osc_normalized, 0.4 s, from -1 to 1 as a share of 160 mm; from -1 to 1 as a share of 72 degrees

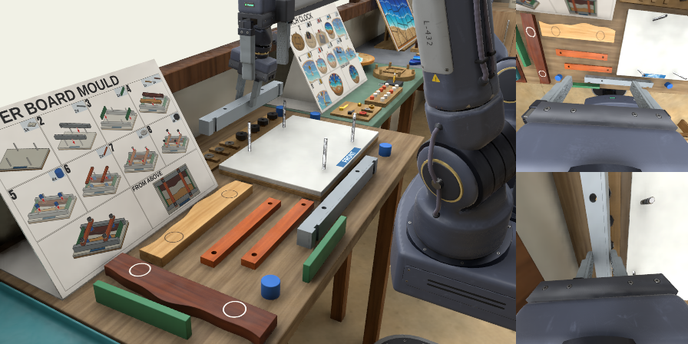R 637 -135 118, 23 0 -97, -97 0 -23, 31. L 421 146 296, 0 0 -100, 0 -100 0, 110. Base. Camera 5 892 515, 45 -77 -45, -86 -50 0

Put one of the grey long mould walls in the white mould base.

[-0.195, 0.049, 0.162, -0.001, 0.074, 0.000, 1.00, 0.000, 0.000, 0.000, 0.000, 0.000, 0.000, -1.00, 0.000, 0.000, 0.000]
